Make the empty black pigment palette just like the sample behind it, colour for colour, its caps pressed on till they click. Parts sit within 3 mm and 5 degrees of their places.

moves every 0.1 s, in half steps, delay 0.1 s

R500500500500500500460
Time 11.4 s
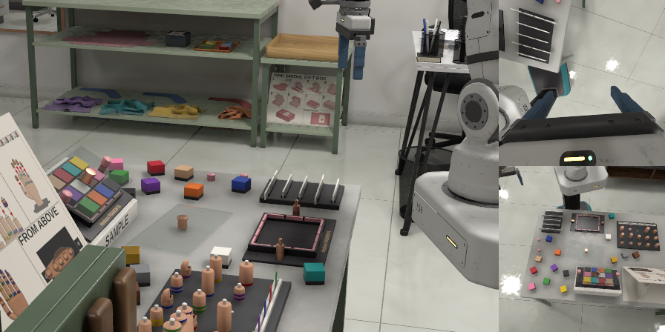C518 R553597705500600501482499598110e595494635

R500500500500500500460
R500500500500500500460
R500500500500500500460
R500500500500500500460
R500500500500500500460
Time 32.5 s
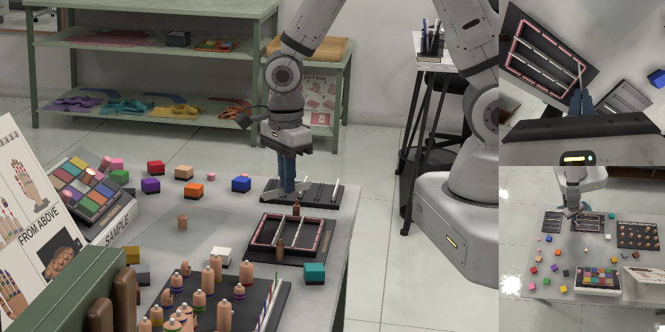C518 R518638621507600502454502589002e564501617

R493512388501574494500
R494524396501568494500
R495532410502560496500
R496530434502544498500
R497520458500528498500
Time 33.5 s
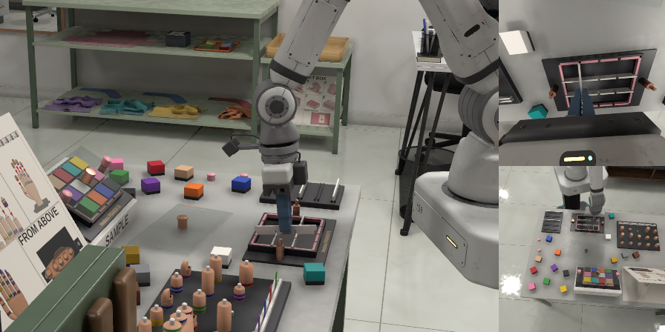C518 R517645592512599498519500598002e556506602

R498504500
R498510500
R498514500
R500512500
R500508500
R498506500
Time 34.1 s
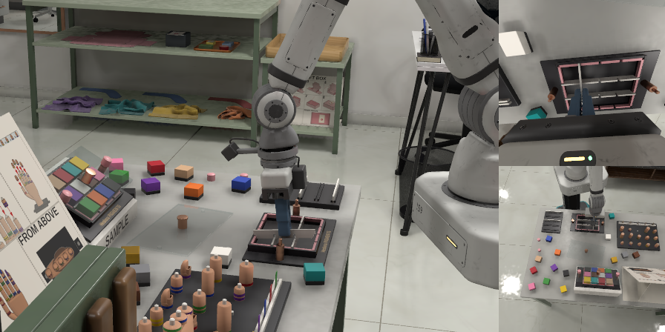C518 R516647592512599498519500598002e554507601

R498508500502500502500
R498512500503500508500
R500514500503500512500
R500516500501500512500
R500516500501500510500
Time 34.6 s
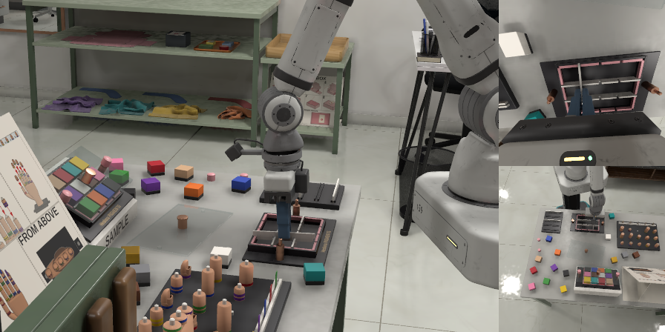C518 R516648592505600499519500598002e554506601

R502514500501500506500
R502514500500500504500
hold
hold
R500510500
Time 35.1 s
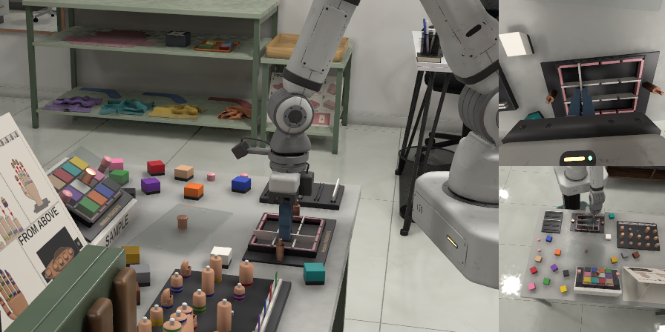C518 R516648592500600500519500598002e556506600

R500504502502500500500
R500490502
R500478502
R500474500
R502482500
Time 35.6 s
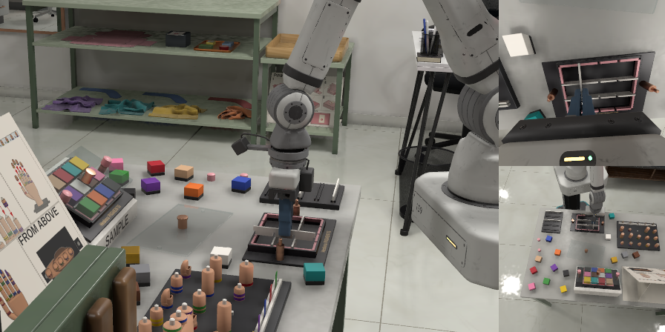C518 R516646592500600500519500598002e558505600

R500492500
R500496500
hold
hold
hold
R500500500499500494500
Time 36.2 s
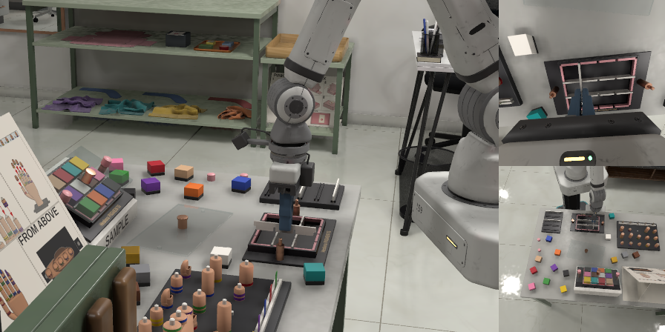C518 R516644592500600501519500598002e560503601

R502500500496500486500
R500502500496500480500
R500502500496500482500
R500500500499500488500
hold
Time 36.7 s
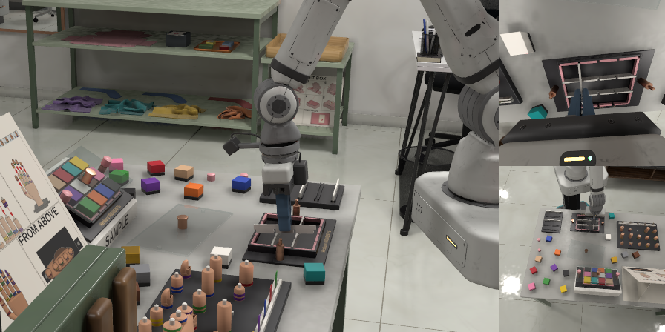C518 R516644592512599498519499598002e556505601

hold
hold
R502508500
R504514500
R504516500
R502512500
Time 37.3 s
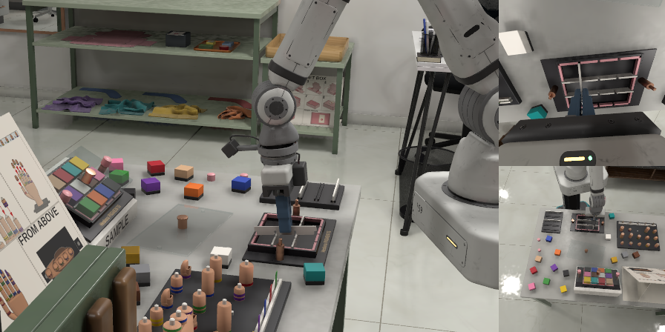C518 R517645592513599498519499598002e555506601

R498508500
hold
R498506500500498504500
R500508500501498510500
R498512502504500514500
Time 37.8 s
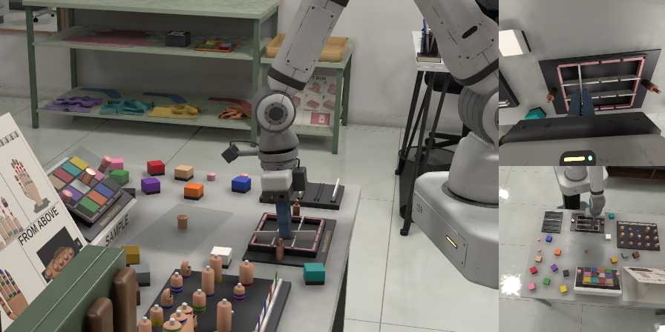C518 R517648592512599499518499598002e553507601

R498510502504502514500
R500508500504500514500
R500506500501500510500
R500504500501500506500
hold
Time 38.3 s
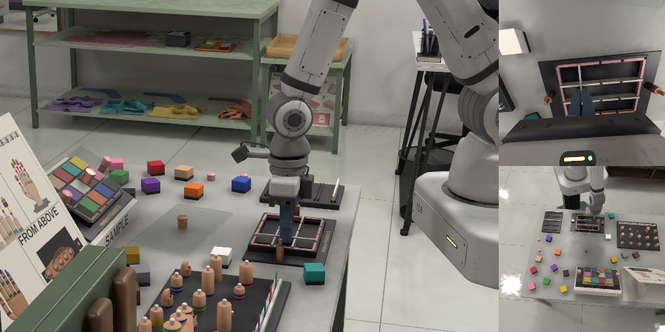C518 R517650592501600501518499598002e555507600

hold
R500500500500500500511
hold
hold
hold
